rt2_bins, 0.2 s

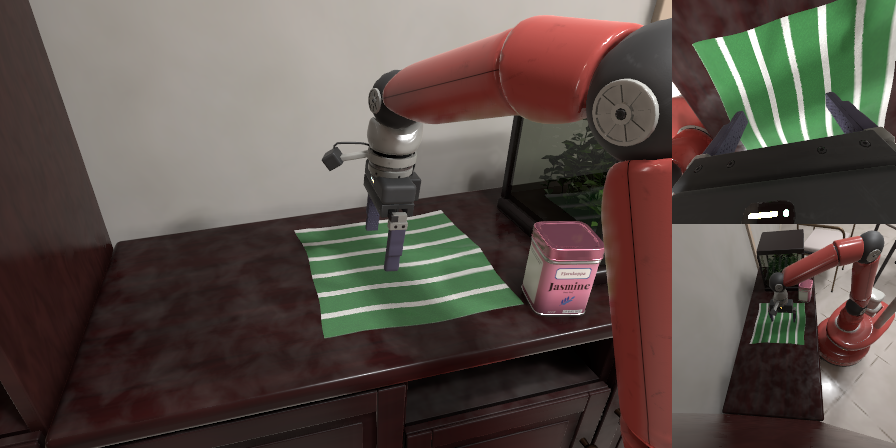R 464 -199 640, 7 7 -100, 67 -74 -1, 110. Camera 188 345 1030, 48 -72 -50, -85 -53 -4

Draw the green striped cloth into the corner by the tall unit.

0 155 136 115 130 125 136 0
